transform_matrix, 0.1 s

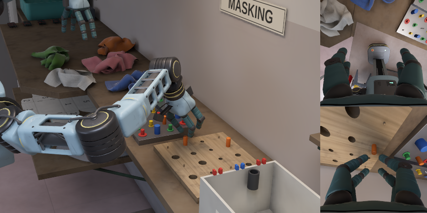R 532 -391 73, 44 0 -90, 0 100 0, 22, tips 18 -19 131, 19 19 131, -19 18 131, -19 -19 131. L 486 103 271, 0 0 -100, 0 -100 0, 112, tips 19 66 131, 19 -66 131, -19 -66 131, -19 66 131. Base. Camera -342 -1242 667, 61 68 -40, 75 -67 0
right matrix: -0.900 -0.001 0.436 0.532 -0.001 1.000 -0.001 -0.391 -0.436 -0.001 -0.900 0.073; gripper: 0.022; thumb: 0.018 -0.019 0.131; index: 0.019 0.019 0.131; middle: -0.019 0.018 0.131; ring: -0.019 -0.019 0.131
left matrix: 1.000 0.001 -0.002 0.486 0.001 -1.000 0.002 0.103 -0.002 -0.002 -1.000 0.271; gripper: 0.112; thumb: 0.019 0.066 0.131; index: 0.019 -0.066 0.131; middle: -0.019 -0.066 0.131; ring: -0.019 0.066 0.131
base: 0.000 0.000 0.000

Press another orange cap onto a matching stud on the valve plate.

right matrix: -0.900 0.000 0.435 0.533 -0.001 1.000 -0.001 -0.390 -0.435 -0.001 -0.900 0.073; thumb: 0.018 -0.018 0.131; index: 0.019 0.019 0.132; middle: -0.019 0.019 0.131; ring: -0.019 -0.018 0.131
left matrix: 1.000 0.001 -0.001 0.486 0.001 -1.000 0.001 0.103 -0.001 -0.001 -1.000 0.271
